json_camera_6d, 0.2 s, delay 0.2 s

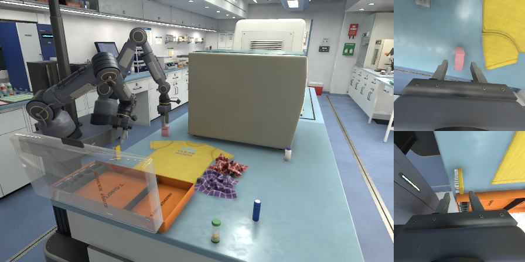R -403 51 1239, -21 97 -14, 93 15 -35, 46. L -200 -50 1553, -2 94 34, -23 33 -91, 55. Base. Camera 579, 2 -94 -34
{"right": {"position": [-0.403, 0.051, 1.239], "rotation": [0.317, 0.200, 0.927, 0.925, 0.151, -0.348], "gripper": 0.046}, "left": {"position": [-0.200, -0.050, 1.553], "rotation": [0.972, 0.099, -0.214, -0.235, 0.331, -0.914], "gripper": 0.055}, "base": [0.000, 0.000, 0.000]}

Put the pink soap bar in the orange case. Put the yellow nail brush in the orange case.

{"right": {"position": [-0.405, 0.079, 1.245], "rotation": [0.319, 0.199, 0.927, 0.925, 0.147, -0.350], "gripper": 0.038}, "left": {"position": [-0.199, -0.022, 1.563], "rotation": [0.971, 0.103, -0.215, -0.237, 0.333, -0.913], "gripper": 0.047}, "base": [0.000, 0.000, 0.000]}
